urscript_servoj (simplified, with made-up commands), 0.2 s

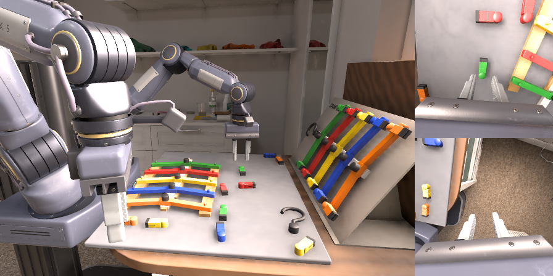R joints 33 7 10 94 -21 72 -37, 382 -428 984, 0 0 -100, 34 -94 0, 34. L joints -8 47 11 74 -30 69 -53, 559 109 889, -1 0 -100, -99 -14 1, 32. Torso joints 448. Base. Camera 544 -708 1190, -12 95 -27, 99 12 -2
right: servoj([0.5749, 0.1290, 0.1792, 1.6388, -0.3630, 1.2541, -0.6525])
right: rq_move(177)
left: servoj([-0.1315, 0.8149, 0.1969, 1.2938, -0.5154, 1.1977, -0.9227])
left: rq_move(182)
set_torso([0.448])
set_base([0.000, 0.000, 0.0000])

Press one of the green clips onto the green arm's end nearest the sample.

left: servoj([-0.1249, 0.8157, 0.1940, 1.2906, -0.5181, 1.1911, -0.9251])
